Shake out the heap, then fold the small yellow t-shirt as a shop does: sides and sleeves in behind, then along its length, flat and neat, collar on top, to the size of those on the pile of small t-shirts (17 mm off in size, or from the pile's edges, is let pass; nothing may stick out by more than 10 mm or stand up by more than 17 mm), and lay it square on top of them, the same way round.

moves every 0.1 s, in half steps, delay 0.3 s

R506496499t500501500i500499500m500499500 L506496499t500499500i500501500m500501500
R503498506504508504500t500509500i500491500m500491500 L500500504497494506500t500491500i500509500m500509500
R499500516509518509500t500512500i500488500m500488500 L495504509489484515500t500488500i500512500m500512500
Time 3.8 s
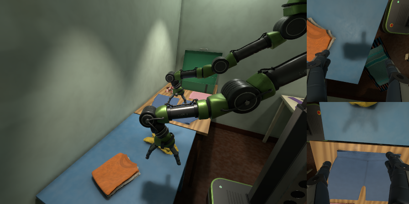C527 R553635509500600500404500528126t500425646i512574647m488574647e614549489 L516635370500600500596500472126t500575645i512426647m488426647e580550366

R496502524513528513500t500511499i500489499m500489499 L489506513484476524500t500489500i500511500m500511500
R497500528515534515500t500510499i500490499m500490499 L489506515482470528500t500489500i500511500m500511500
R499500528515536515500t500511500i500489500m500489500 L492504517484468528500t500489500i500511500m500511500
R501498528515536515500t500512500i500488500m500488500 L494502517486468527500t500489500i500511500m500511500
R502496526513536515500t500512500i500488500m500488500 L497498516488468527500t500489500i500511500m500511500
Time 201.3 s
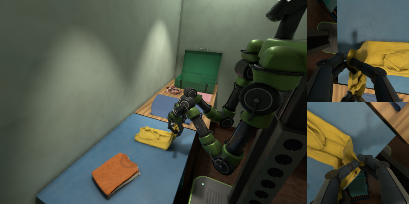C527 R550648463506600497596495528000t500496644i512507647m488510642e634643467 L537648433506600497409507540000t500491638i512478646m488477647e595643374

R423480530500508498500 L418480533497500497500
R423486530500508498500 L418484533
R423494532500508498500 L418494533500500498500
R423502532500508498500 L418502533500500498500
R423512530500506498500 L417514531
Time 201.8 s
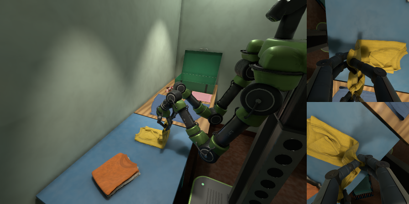C527 R533642469509600496597492523000t500496644i512507647m488510642e615638470 L520642440509599495409510540000t500491638i512478646m488477647e581639388

R425520529501506498500 L418520533500500498500
R427526529501508498500 L421526530500500498500
R431528528500508498500 L425528529500500498500
R437532526500508498500 L431532528
R440538523500506500500 L437536526
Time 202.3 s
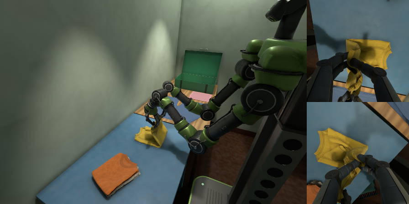C527 R515644477512599495598490518000t500496644i512507647m488510642e602631473 L501644448512599494409513540000t500491638i512478646m488477647e568633396

R444544522500506502500 L442544523
R448548521500506502500 L446548522
R455550519502506501500 L451552519
R459550517 L455550518
R466548513502504501500 L462548514
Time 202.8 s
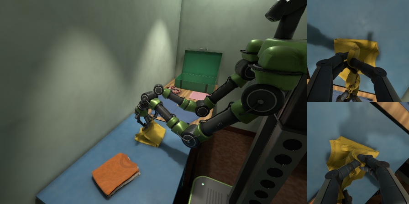C527 R501653482513599494598488513000t500496644i512507647m488510642e593625475 L486653454513599494410514540000t500491638i512478646m488477647e559627401

R470544512 L468542514
R474540511 L474540511
R478538510500502500500 L476538510
R481536507 L481538507
R487536505500502500500 L485534506
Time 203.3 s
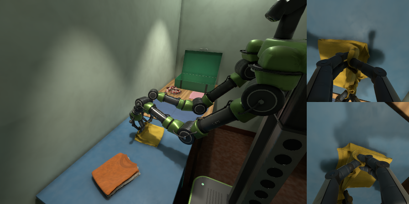C527 R492664486513599495599488509000t500496644i512507647m488510642e588621477 L476664458513599494409514540000t500491638i512478646m488477647e554622403

R493522504500502502500 L493522504
R498510500
hold
hold
R502498500
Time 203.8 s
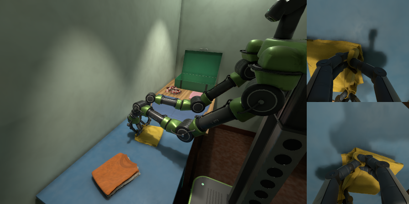C527 R488671487513599494599488508000t500496644i512507647m488510642e584618478 L472671460512599494409514540000t500491638i512478646m488477647e551620404

Rt500524485
hold
hold
R502496501
hold
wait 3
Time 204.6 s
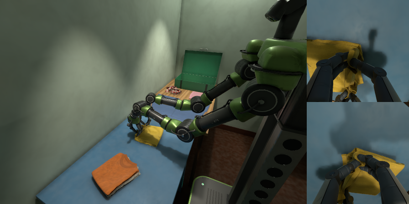C527 R488672487512599494599488508000t500496644i512507647m488510642e585618478 L472671460512599494409514540000t500491638i512478646m488477647e551620404

hold
R517488494 L509488494
R530476488 L516476490
R539470484 L522472488500498498500
R537472484 L524472490
R532478488 L520480491
R527484491 L516484492
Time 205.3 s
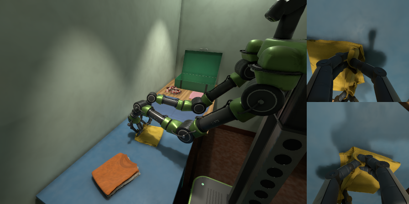C527 R491669487512599494599488508000t500496644i512507647m488510642e586620477 L474669459512599494409513540000t500491638i512478646m488477647e552621404

R519488493 L511488493
R515494494 L507492496
L503498497
R504502499 L502502500
R500508500 L500508500
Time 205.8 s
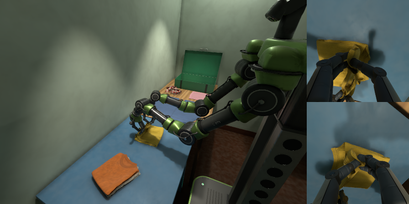C527 R497665484512599494599488508000t500496644i512507647m488510642e592624476 L477666457513599494409514539000t500491638i512478646m488477647e554623402

R498514500 L498514500
R497520503 L494520501
R495524503 L492524502
R491530504 L489530505
R487532505 L489532505
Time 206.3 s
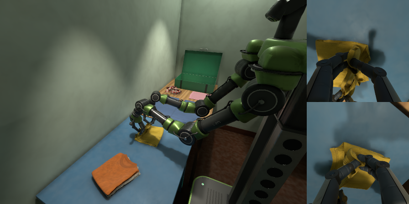C527 R497666484512599494599488508000t500496644i512507647m488510642e592625475 L477667457513599494409515539000t500491638i512478646m488477647e554623402

R489522505 L490522502
R494510501 L496510501
hold
hold
hold
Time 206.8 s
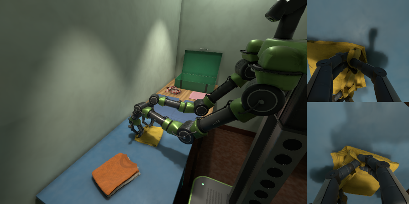C527 R495673485513599494599488508000t500496644i512507647m488510642e591624476 L474674458513599494409515539000t500491638i512478646m488477647e553622403

hold
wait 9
R512478497498498500500 L511476495
R519458493498496500500 L522454490
R528444489 L532440488
R532440488500496500500 L536438487
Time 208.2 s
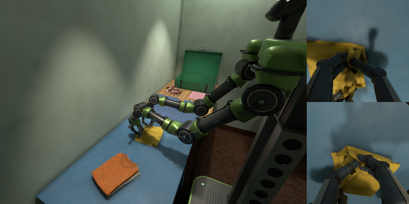C527 R495673485512599494599488508000t500496644i512507647m488510642e591623476 L474674458513599494409515539000t500491638i512478646m488477647e553622403

R535442485500496498500 L540442486
R538444486500496498500 L541442483
R543446483500496500500 L547444482500500502500
R551446481500494502500 L556444478
R563444474 L567442473
